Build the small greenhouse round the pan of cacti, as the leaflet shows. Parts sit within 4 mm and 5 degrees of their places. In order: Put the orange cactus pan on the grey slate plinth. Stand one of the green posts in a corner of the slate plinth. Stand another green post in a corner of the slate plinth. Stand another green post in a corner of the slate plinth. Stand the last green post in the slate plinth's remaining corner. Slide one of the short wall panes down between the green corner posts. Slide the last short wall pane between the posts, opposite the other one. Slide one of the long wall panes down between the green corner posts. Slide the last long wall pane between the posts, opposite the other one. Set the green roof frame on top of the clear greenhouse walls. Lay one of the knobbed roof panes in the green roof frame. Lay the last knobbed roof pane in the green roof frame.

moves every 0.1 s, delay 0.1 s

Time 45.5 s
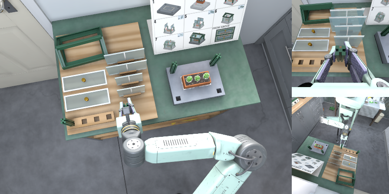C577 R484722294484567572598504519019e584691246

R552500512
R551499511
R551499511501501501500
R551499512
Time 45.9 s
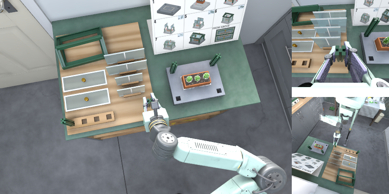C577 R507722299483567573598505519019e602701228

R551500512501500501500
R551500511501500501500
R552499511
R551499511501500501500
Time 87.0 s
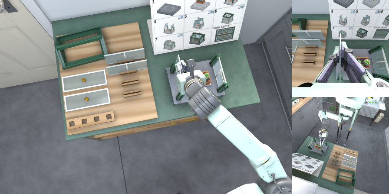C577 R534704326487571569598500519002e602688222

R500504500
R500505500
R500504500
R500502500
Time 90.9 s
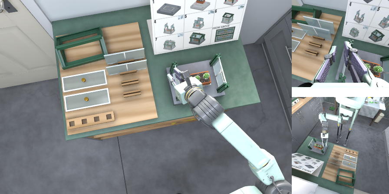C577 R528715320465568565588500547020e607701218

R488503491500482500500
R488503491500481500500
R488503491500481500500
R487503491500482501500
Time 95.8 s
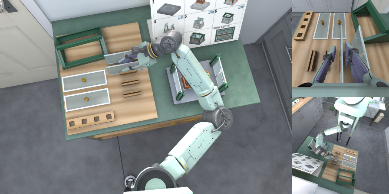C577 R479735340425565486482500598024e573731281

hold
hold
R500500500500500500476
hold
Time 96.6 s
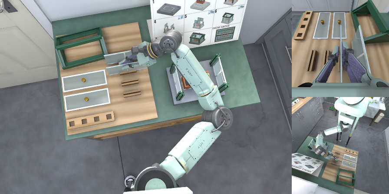C577 R479735340426566486482500598003e573731281

hold
hold
R500497500
R500491500
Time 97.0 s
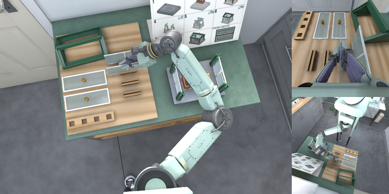C577 R479735340426566486482500598002e573731281

R502483500
R504477500
R510470500
R518463501
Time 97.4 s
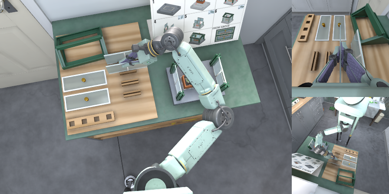C577 R480728340426566486482500598002e573727282

R528460501
R537462502
R543467502
R547472502500500499500
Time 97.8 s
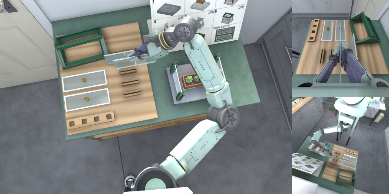C577 R491712340426566486482500598002e575718281

R548478502
R551481502500499499500e510478486
R553486502e511472484
R554489503e510468483
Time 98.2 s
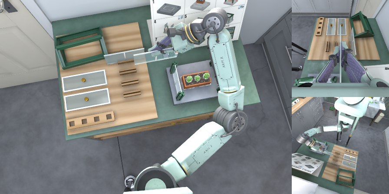C577 R513702341426566486482500598002e579710276

R553493503e508467482
R553497502501500499500e505469484
R551501502e502475488
R547505502500500498500e498483496
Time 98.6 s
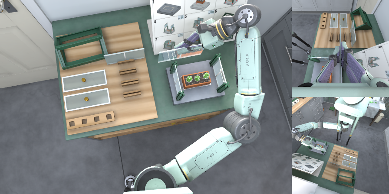C577 R537698342427566486481500598002e583696269

R536508502e497493500
R521511502e499499499
R509509501e500497498
Re501499498
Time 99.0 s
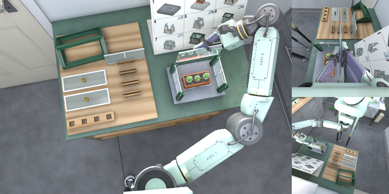C577 R553701342427567486481500598002e582692268

hold
hold
hold
hold
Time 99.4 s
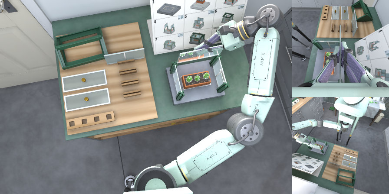C577 R553702342428568486481500598002e582691267

hold
R499502501
R499504501
R499504501
R500504500
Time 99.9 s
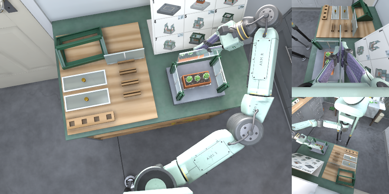C577 R553703343428568486481500598002e583692267

R499503499
R498501499
R499502499
R500504499
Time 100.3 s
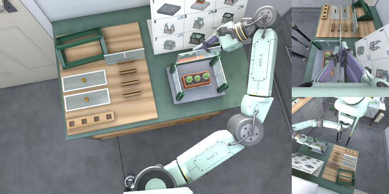C577 R553704342428568486481500598002e583693267

R500505500
R500504500
R500502500
hold
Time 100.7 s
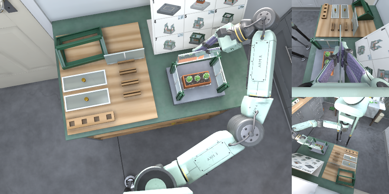C577 R553706342428568486481500598002e584694266

hold
R501504500500500501500
R501510501500501502500
R502518501500501502500
R502525500
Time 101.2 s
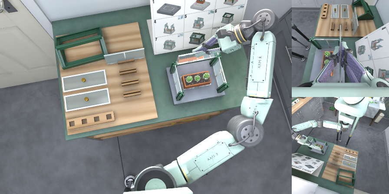C577 R553708342427567486482500598002e584696266

R501530500500500501500
R501531500
R500529500
R500525500
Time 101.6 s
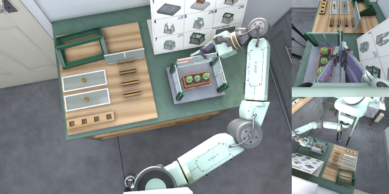C577 R553721342425565487482500598002e587703264

R500517500
R501511500
hold
R500501500
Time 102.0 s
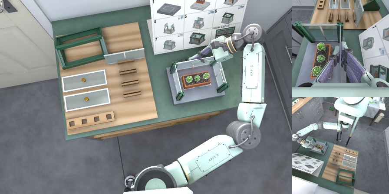C577 R553729343426565487482500598002e588708263

hold
hold
R500501500500500500514
hold
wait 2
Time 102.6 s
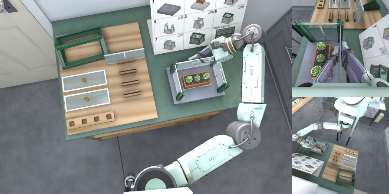C577 R553729342426565487482499598008e588708263

hold
hold
hold
hold
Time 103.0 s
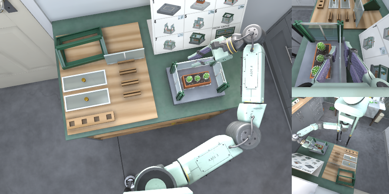C577 R553729342426565487482499598020e588708263

R500494500
R500486500
R499477500
R496474501
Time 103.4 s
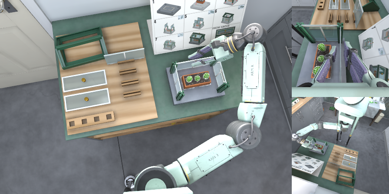C577 R553726343425565487482499598020e587707263

R486480503500500499500
R474490504
R461497506500500499500
R452499508500500499500
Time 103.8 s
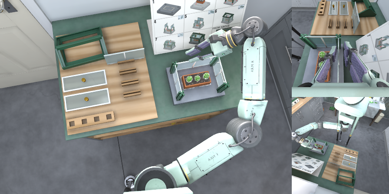C577 R547718344426566487482499598020e586703265

R447499509500500499500
R446499510500500499500
R446499510500500498500e487493515
R446499509
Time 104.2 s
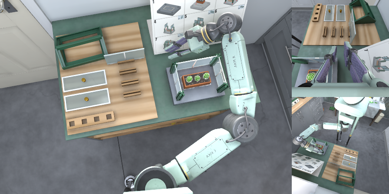C577 R525718348428568486482500598020e583702271

R446499509501501499500
R447499509501501499500
R449500509
R452500509500500499500
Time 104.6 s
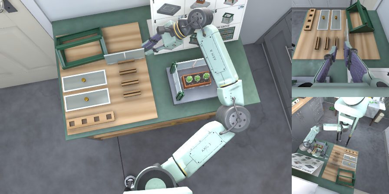C577 R501717352429570487482500598020e576700279

R465503507e485493513
R477507504e491497508
R489510502501500500500e497504504
R496513501
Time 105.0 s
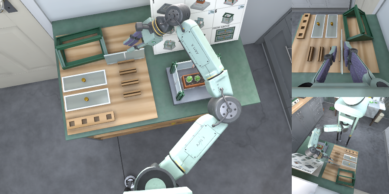C577 R485719355430570487482501598020e569698286

R500508500
R501503500
hold
hold
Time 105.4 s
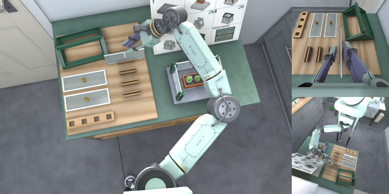C577 R484722355430571487482500598020e569700286

R497502499500500500504
R493505498
R487512497
R484517496
R486522497
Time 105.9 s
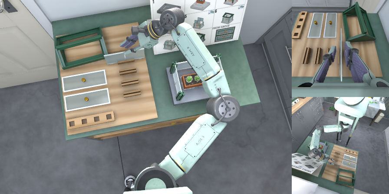C577 R481725354431571487482500598024e569701286

R492523498
R497518499
R500511500
R500506500
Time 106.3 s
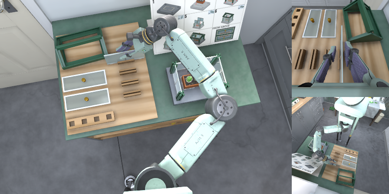C577 R477734354430571487482500598024e569705287

R500502500
hold
hold
hold
R500500500500500500476
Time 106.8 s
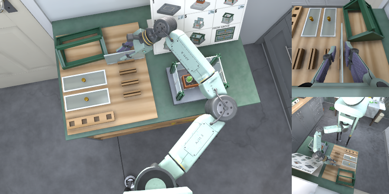C577 R477735354430571487482500598024e569706287

hold
hold
hold
hold
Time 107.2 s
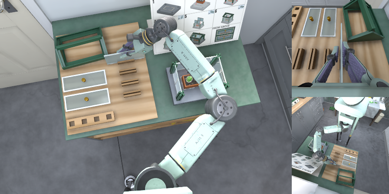C577 R477735354430571487482500598005e569706287

hold
hold
hold
R500499500
R500494500
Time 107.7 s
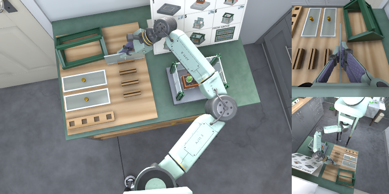C577 R477735354430571487482500598002e569706287

R501487500
R503481498
R506476497
R514469493
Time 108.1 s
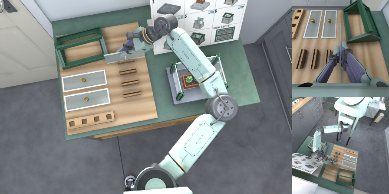C577 R477730353431571487482500598002e569704287

R521465489e509480487
R527462487e512480483
R532461484500500499500
R536466482
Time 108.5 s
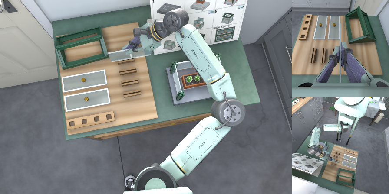C577 R486715349430571487482500598002e573696281

R539470480
R542474479
R543478478
R544483478
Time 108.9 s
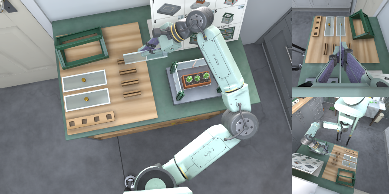C577 R503702340431571488482500598002e580691271

R545487477e515496472
R547491477
R548493476500500499500
R548497476
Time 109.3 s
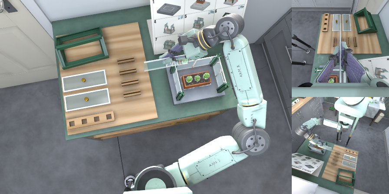C577 R523695330431571488482500598002e586690258

R548501476
R548505477499499499500e510504474
R547509477e507493470
R542512479e505491470
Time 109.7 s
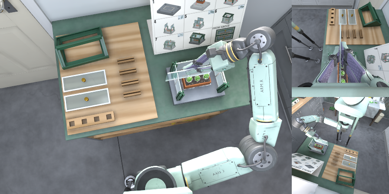C577 R543695319432572488482500598002e592693246

R534514483e504494475
R523514489e503498483
R512511494e502502491
R504506498
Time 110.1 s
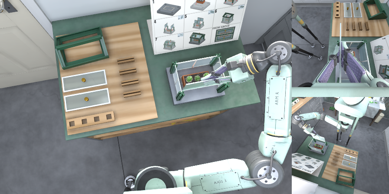C577 R558701311432572488482500598002e594690235

R501502500
hold
hold
hold
R500502500
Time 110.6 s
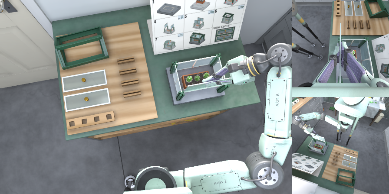C577 R560702311432572487482500598002e594691235

R500504500
R500504500
R500504500
R499503500
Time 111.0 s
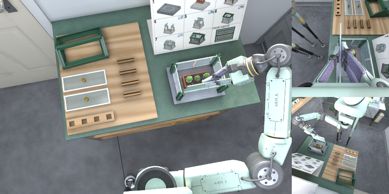C577 R559704311432572487482500598002e594691234

R498501500
R498502500
R499503500
R500504500
